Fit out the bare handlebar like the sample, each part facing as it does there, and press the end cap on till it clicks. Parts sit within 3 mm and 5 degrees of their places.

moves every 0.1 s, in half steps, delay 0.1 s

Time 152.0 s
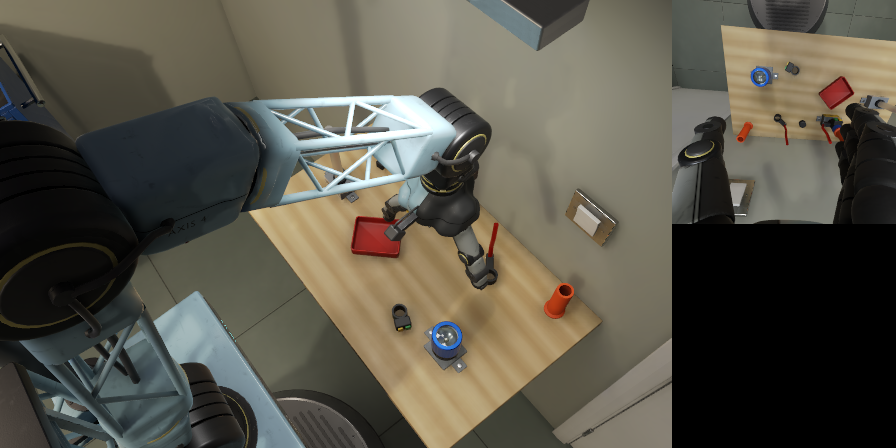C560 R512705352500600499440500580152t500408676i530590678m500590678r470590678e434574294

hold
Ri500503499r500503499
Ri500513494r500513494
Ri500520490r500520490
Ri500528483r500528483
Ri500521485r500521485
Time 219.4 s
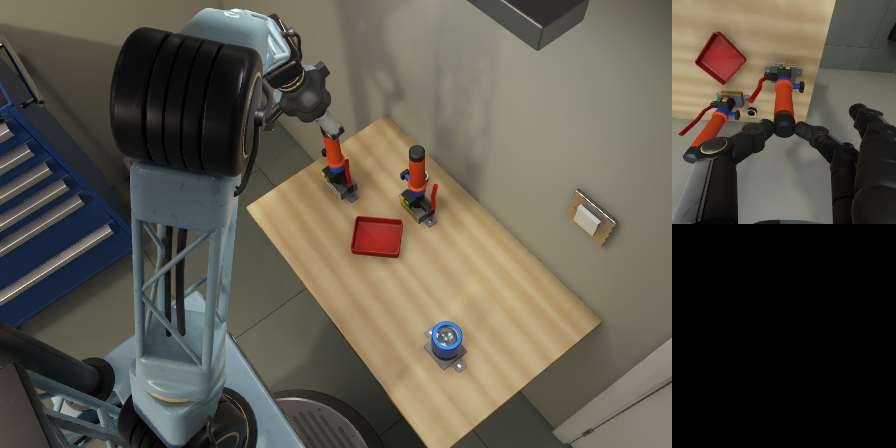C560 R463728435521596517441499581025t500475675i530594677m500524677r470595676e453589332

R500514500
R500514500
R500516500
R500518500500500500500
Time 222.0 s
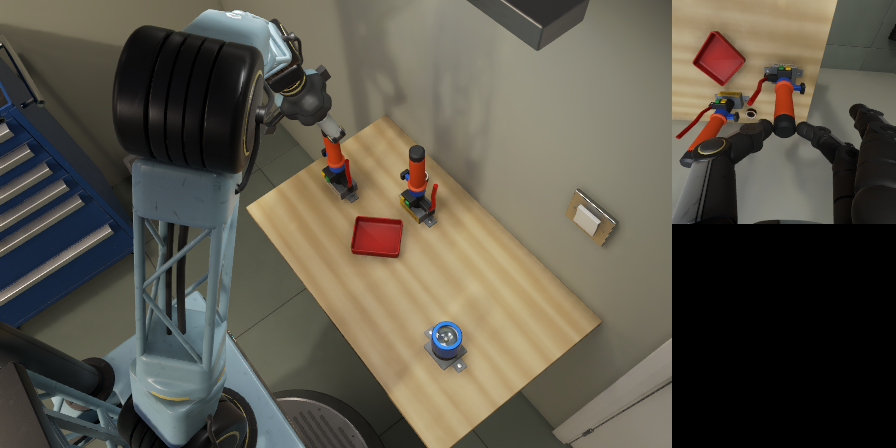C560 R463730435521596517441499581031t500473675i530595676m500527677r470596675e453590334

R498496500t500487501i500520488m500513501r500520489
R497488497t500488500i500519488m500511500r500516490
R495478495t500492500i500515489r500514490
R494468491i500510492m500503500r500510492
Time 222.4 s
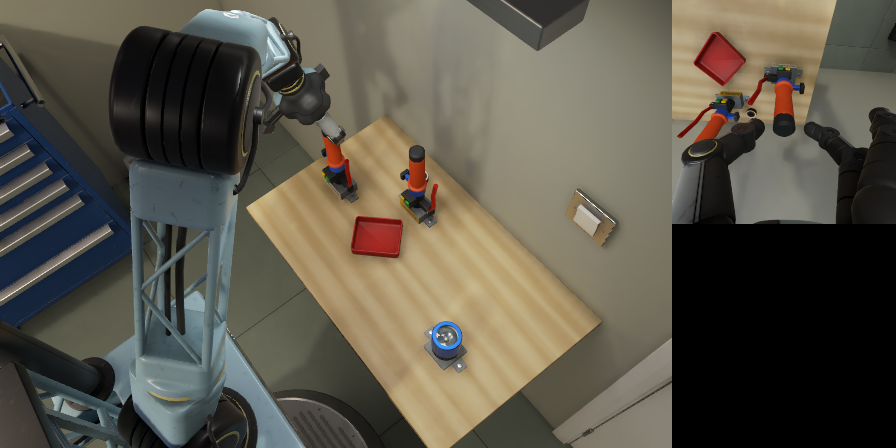C560 R463728434521596517441498581056t500460675i530616664m500539678r470615665e453589333

R493454486i500506495
R491444478r500502498e483478455
R488436469i500502498r500504496
R488432463
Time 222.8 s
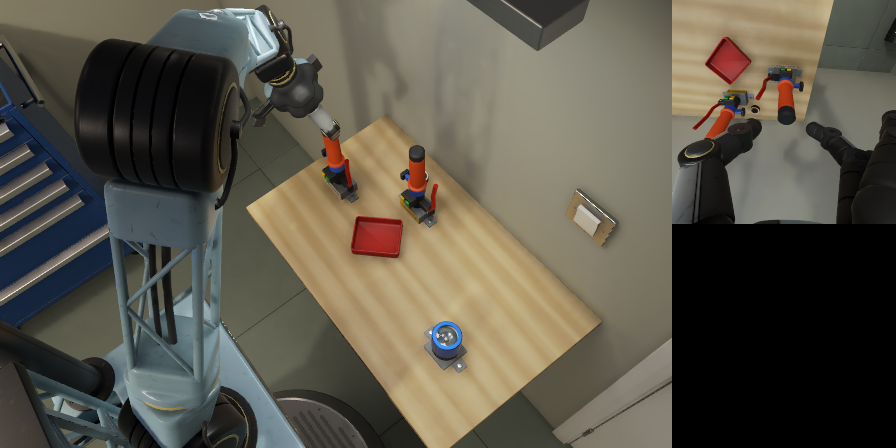C560 R461718431521596517441498581061t500457675i530624658m500541678r470621660e449585326

R485434464
R487442466
R492456478
R497472485
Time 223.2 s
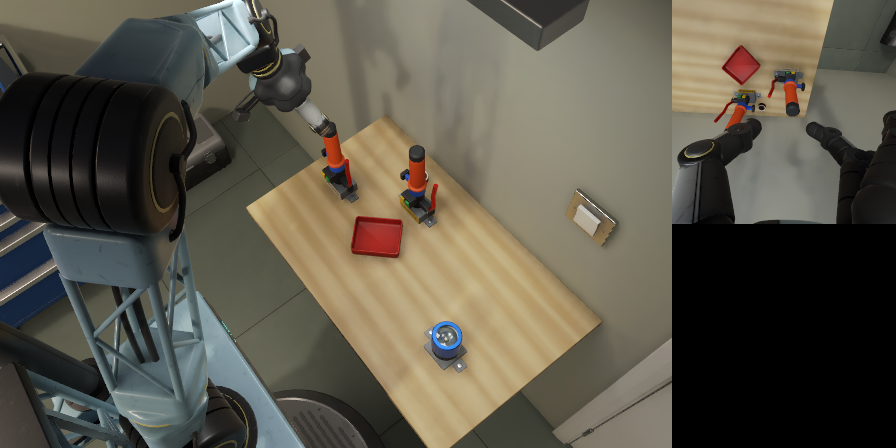C560 R458704423521596518441498580061t500457675i530624657m500541678r470622660e440579313

R497488493
hold
hold
hold
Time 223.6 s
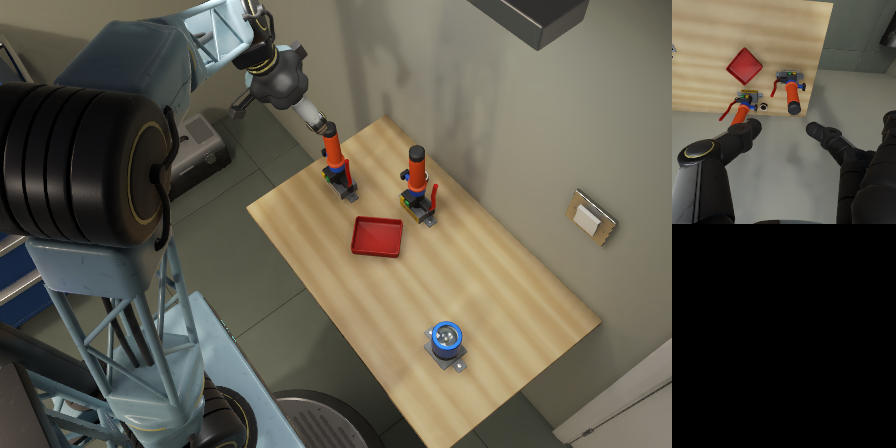C560 R457702422521596517441499581061t500457675i530624657m500541678r470622660e438578310

hold
hold
hold
hold
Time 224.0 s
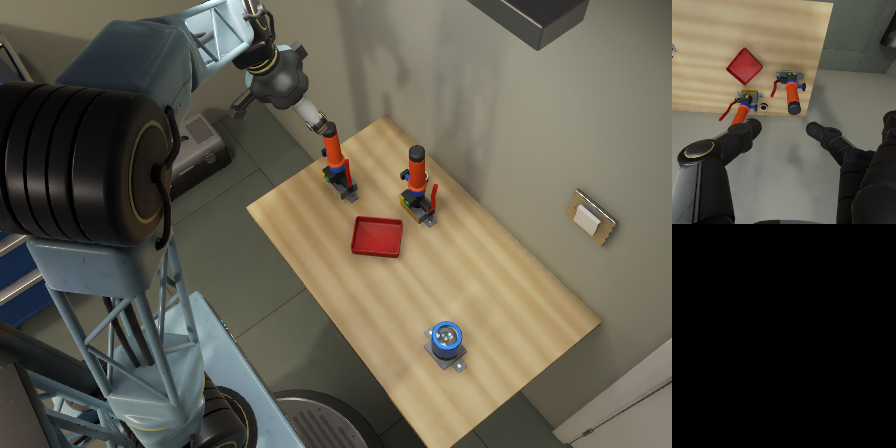C560 R457702422521596517441499581061t500457675i530624657m500541678r470622660e438578310

hold
hold
hold
hold
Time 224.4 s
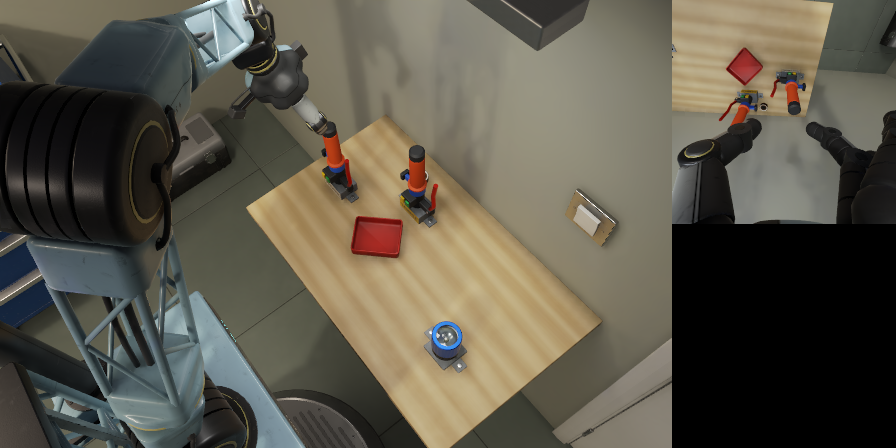C560 R457702422521596517441499581061t500457675i530624657m500541678r470622660e438578310

done
